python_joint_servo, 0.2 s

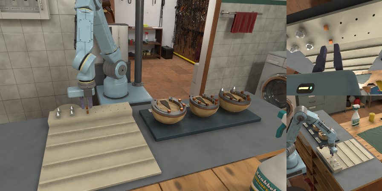R joints 55 20 33 124 -29 46 -23, 404 -181 81, 0 0 -100, 0 100 0, 20. Torso joints 437. Base. Camera 1159 -196 486, -85 30 -44, 31 95 3
arm.servo_j([0.961, 0.350, 0.576, 2.173, -0.505, 0.804, -0.398])
arm.gripper.move(0.020)
torso.move(0.437)
base.move(0.000, 0.000, 0.000)

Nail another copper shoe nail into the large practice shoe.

arm.servo_j([0.960, 0.354, 0.570, 2.176, -0.510, 0.795, -0.391])
